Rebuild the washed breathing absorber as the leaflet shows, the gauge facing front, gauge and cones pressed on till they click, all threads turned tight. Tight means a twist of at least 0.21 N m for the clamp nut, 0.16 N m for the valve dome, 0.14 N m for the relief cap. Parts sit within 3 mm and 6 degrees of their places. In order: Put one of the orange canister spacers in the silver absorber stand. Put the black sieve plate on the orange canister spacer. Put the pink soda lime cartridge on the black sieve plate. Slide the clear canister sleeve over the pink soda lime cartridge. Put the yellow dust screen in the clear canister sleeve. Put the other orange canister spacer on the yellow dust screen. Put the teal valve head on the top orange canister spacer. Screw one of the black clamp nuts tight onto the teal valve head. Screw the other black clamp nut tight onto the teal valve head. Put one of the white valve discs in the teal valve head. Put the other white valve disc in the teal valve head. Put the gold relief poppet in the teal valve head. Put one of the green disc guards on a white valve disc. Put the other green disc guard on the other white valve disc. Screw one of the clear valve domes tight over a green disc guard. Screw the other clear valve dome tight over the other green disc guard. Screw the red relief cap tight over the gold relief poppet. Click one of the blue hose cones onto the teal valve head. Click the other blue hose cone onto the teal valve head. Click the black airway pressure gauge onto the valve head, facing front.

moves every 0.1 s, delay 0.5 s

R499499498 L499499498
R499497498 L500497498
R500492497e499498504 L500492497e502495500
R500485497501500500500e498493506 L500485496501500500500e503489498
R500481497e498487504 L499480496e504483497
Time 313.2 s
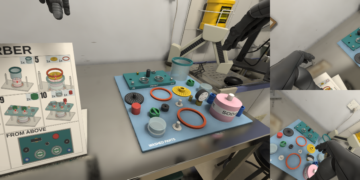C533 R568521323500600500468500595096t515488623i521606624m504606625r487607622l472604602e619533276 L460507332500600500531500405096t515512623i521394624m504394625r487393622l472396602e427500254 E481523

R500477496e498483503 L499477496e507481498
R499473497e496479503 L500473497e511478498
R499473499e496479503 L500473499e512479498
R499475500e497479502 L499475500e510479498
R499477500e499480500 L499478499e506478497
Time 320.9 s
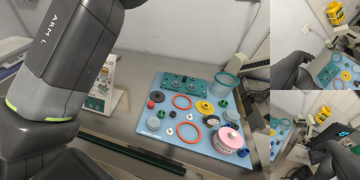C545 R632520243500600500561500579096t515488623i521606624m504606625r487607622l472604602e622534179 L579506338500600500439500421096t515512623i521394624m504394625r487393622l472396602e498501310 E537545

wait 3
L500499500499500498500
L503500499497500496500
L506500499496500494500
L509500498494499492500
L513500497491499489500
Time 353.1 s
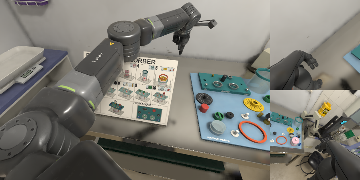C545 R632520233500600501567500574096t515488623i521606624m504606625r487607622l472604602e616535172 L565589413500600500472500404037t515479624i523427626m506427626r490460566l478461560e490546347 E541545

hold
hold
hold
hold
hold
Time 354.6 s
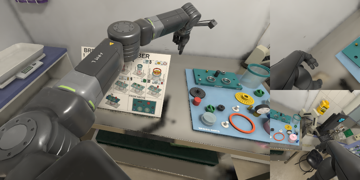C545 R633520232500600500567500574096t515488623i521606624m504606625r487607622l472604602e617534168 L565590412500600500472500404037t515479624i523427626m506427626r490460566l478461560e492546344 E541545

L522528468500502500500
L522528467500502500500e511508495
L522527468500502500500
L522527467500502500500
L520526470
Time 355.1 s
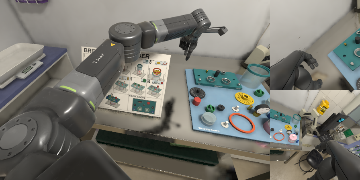C545 R633520232500600500567500574096t515488623i521606624m504606625r487607622l472604602e617534169 L573594401500600500470500405037t515479624i523427626m506427626r490460566l478461560e492547344 E541545

L518527472499502500500
L514528479
L508529486
L503524493
L500517498e505507496
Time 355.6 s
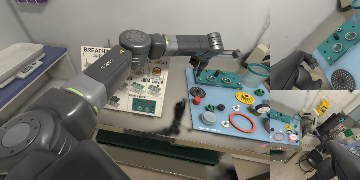C545 R633519232500600500567500574096t515488623i521606624m504606625r487607622l472604602e617534169 L585609383500600500467500406037t515479624i523427626m506427626r490460566l478461560e498552341 E541545

L499509500
hold
hold
hold
hold
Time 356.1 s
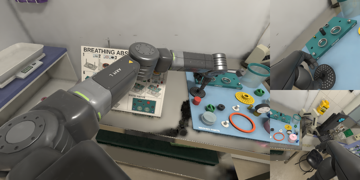C545 R632519233500600500567500574096t515488623i521606624m504606625r487607622l472604602e617534169 L591624375500600500465499406037t515479624i523427626m506427626r490460566l478461560e504560338 E541545

L498499500
L497502500t500495500i500507500m500505500
L496508499501500500500
L496512499i500507499m500506499
L498513500t500496500i500507499m500506499
L498509500t500496500i500506500m500505500
L498504499t500496500m500504500
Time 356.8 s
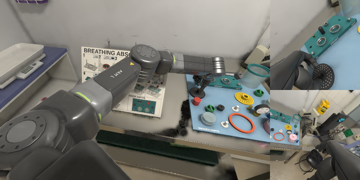C545 R632520233500600500567500574096t515488623i521606624m504606625r487607622l472604602e617534169 L591626375500600500465500406037t515479624i523427626m506427626r490460566l478461560e505562337 E541545

L498500500t500496500i500505500m500504500
Lt500496500i500506500m500505500
Lt500496500i500506500
Lt500495500m500504500
Lt500498500i500500499m500505500
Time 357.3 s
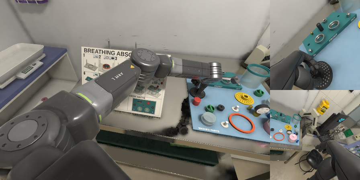C545 R632520233500600500567500574096t515488623i521606624m504606625r487607622l472604602e617534169 L591632374500600500465500406020t515472624i523438625m506436625r490460566l478461560e505565337 E541545

Lt500501500m500505500
L499499500m500502500
Lt501490497i499506499m500502498r500500499l501500499
Lt502482495i499509498m500504497r500500497l501500497
Lt501487497i499506499m500502499
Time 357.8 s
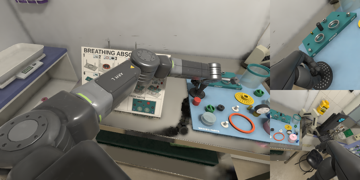C545 R632520233500600500567500574096t515488623i521606624m504606625r487607622l472604602e617534169 L590632374500600500465500406009t515467625i524444626m506442625r490460566l478461560e505565337 E541545

Lt501488497i499507498m500504498r500500497
Lt501485495i498509497m499506497r500500497l501500498
Ll501500498
L498499500500501500500t502483494i498510496m499508496r500500497l500500498
Lr500500497l500500498
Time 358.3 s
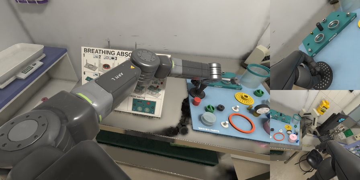C545 R632520233500600500567500574096t515488623i521606624m504606625r487607622l472604602e617534169 L591632374500600500465500406006t515466624i524445626m506445625r490460565l479461559e505565337 E541545

Li497510496l500500498
Lt503483494r500499498l500499498
Lr500499498l500499498
L499493500t503482494i497511496
L499484500r500499499l500499499
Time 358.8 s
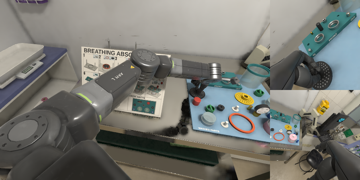C545 R632520233500600500567500574096t515488623i521606624m504606625r487607622l472604602e617534169 L590632374500600500465500406004t514465624i524446626m506444625r490460561l479461555e505565337 E541545

L495471502t503481493m500508496l500499499
L488460505500499499500i497512495r499499499e488477510
L478458511500498499500t503479492i497513494m500509496r499499499e478474513
L467464517500497500500r500498499
L460473521499497500500
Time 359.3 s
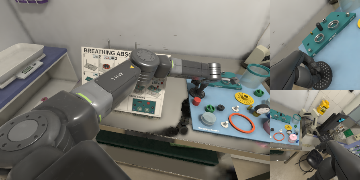C545 R632520233500600500567500574096t515488623i521606624m504606625r487607622l472604602e617534169 L590631374500600500464500407004t515464624i524446626m505445625r490459557l478460552e505565337 E541545

L455480524499497500500
L454481525500497500500
L454481525500496500500e462488509
L454482524500496500500
L454482524500496500500
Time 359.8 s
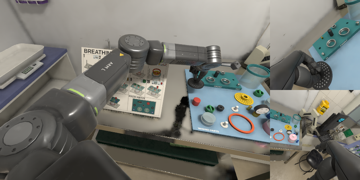C545 R632521233500600500567500574096t515488623i521606624m504606625r487607622l472604602e617535168 L582614379500600501467501406003t514464624i525447625m506445625r490458556l478459551e495555343 E541545

L455482524500497500500
L455483524499497501500
L454482524500496500500t504479492i495513494e469493500
L454482523500496500500e468492498
L453483520500497500500
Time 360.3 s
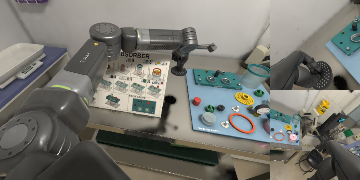C545 R633520232500600500567500574096t515488623i521606624m504606625r487607622l472604602e617535168 L559604392501600501473501404003t514464624i525447625m506445625r490457556l478459551e474549349 E541545

L451482517500497500500
L450482512500496500500
L450482508500496500500
L449483505500496501500
L449483502500496501500
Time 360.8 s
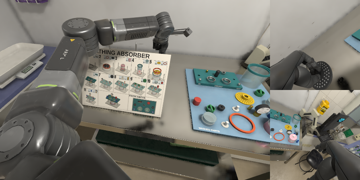C545 R633520232500600500567500574096t515488623i521606624m504606625r487607622l472604602e618534169 L535595406500600500480501402003t514464624i524446625m506445625r490457556l478459551e456546350 E541545

L450485499500497500500e465499487
L452488498500497500500
L464496498
L481508499
L494511500
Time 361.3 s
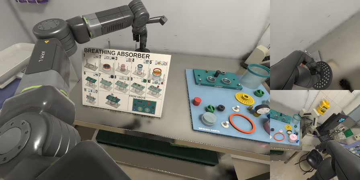C545 R633520233500600500567500574096t515488623i521606624m504606625r487607622l472604602e618535168 L509586413500600500486500401003t514464624i524446625m505445625r490457556l478459551e438546347 E541545

L499506500t505480492i496515493
hold
L500499499500499500500
hold
hold
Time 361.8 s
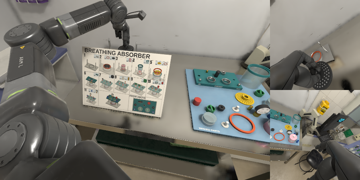C545 R633520233500600500567500574096t515488623i521606624m504606625r487607622l472604602e618535169 L488583413500600501490501400003t514464624i524446625m505445625r490457556l478459551e423547341 E541545

B500503498
B500510494
B500521487
B501533480
B502542474
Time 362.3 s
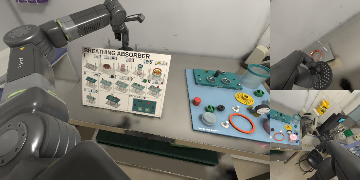C545 R633520233500600500567500574096t515488623i521606624m504606625r487607622l472604602e618535169 L488585413500600500491501400003t515464624i524446626m505446625r490457556l478459551e422548341 E541545

B502549471
B502554468
B502557466
B503556465
B503554467
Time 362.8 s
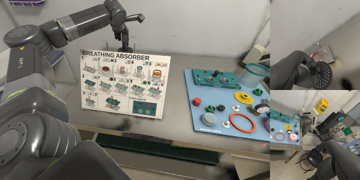C544 R632521233499600501567500574096t515488623i521606624m504606625r487607622l472604602e616534171 L487584414500600501491501400003t515464624i524446625m505446625r490457556l478459551e420548343 E541545

B502549469
B501543474
B501535479
B501525485
B500513491
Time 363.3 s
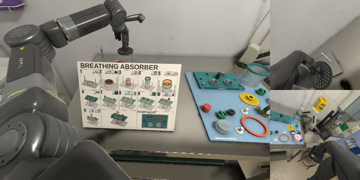C545 R633520233500600500567500574096t515488623i521606624m504606625r487607622l472604602e619535168 L488585413500600500491501400003t515464624i524446625m505446625r490457556l478459551e423548341 E541545

Lt504480493i496516493m500507497
hold
hold
hold
hold
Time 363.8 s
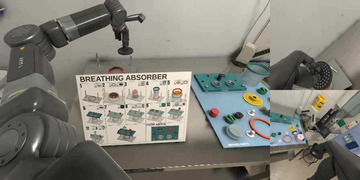C545 R633520232500600500567500574096t515488623i521606624m504606625r487607622l472604602e619535167 L488585413500600500491500400003t515464624i524446625m505446625r490457556l478459551e424548340 E541545

hold
hold
Lt502480493
hold
hold
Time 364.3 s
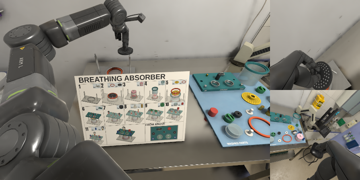C545 R633520233500600500567500574096t515488623i521606624m504606625r487607622l472604602e617535169 L488585413500600501491501400004t515465624i522445626m505446625r490457556l478459551e422548342 E541545

L494501501
L487506505
L479515508500499500500
L474523510500498500500
L472531510500498500500
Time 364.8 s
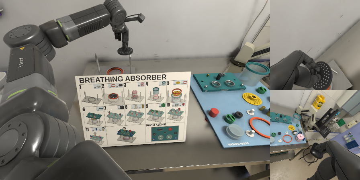C545 R633520233500600500567500574096t515488623i521606624m504606625r487607622l472604602e618535169 L488585413500600500491500400004t515465625i522445626m505446625r490457556l478459551e422548341 E541545

L475534509500498500500
L480534508
L486533506501499500500
L490533503
L493533502500499500500t501480493
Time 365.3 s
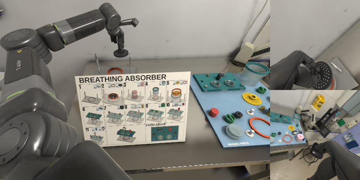C545 R633520233500600500567500574096t515488623i521606624m504606625r487607622l472604602e618535169 L480592417500600500492500400004t515465625i522445626m505446625r490457556l478459551e419550339 E541545

L496533501
L498531500
L499525500
L500517500e504499504
L501508499e503498502
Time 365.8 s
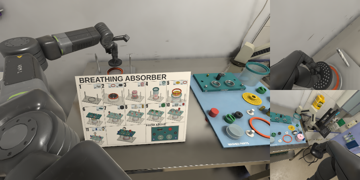C545 R633520233500600500567500574096t515488623i521606624m504606625r487607622l472604602e618535169 L470611421500600501495501400004t515465625i522445626m505446625r490457556l478459551e416555337 E541545

hold
hold
hold
hold
hold
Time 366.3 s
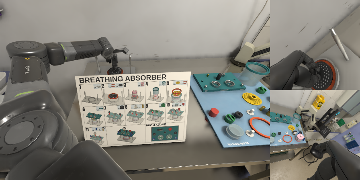C545 R633520233500600500567500574096t515488623i521606624m504606625r487607622l472604602e618535168 L469626421500600500495500400004t514465625i522445626m505446625r490457556l478459551e417557339 E541545

hold
L501498499
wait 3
L500500500501500501500
L499501501
L498502502501500501500
L498503502501500502500
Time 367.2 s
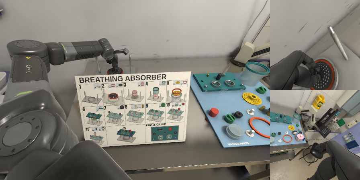C545 R633520233500600500567500574096t515488623i521606624m504606625r487607622l472604602e618534169 L469626421500600500495500400004t514465625i522445626m505446625r490457556l478459551e418557339 E541545

L499504501t500480493
L500504500
L500503500
L500504499
L500504499
L500504499
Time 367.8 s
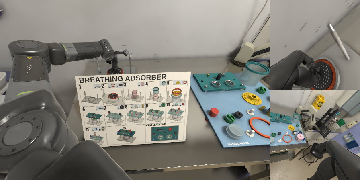C545 R633520233500600500567500574096t515488623i521606624m504606625r487607622l472604602e618534169 L468628422498600502495502400004t514465625i522445626m505446625r490457556l478459551e418557339 E541545

L500499499t503479492
hold
hold
hold
hold
